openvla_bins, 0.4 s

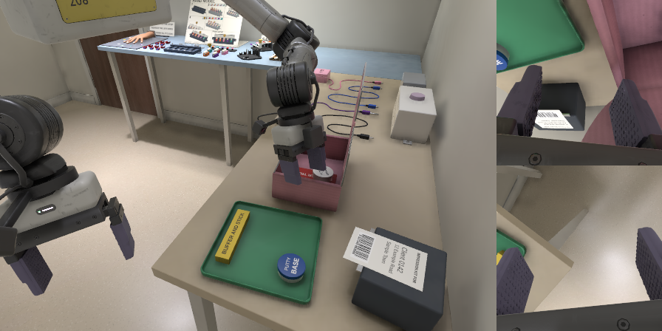R -207 120 362, 24 91 33, -91 33 -24, 94. L 116 10 583, 23 92 32, 79 -37 49, 62. Base. Camera 464, -2 -81 -58

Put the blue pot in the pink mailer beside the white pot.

128 128 128 128 128 128 255 109 176 80 129 181 166 170 128 128 128
